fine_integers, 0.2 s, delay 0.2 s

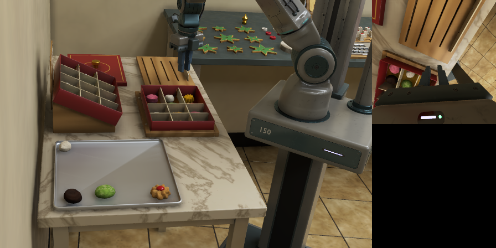R -31 -443 73, 0 1 -100, -93 36 0, 18. Base. Camera 1488 283 755, -80 -37 -47, -46 88 10
-3139,-44343,7329,-17740,25903,78,1777,0,0,0

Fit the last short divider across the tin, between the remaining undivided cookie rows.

-7835,-46602,7329,-13733,28203,68,1777,-3,-2,-1
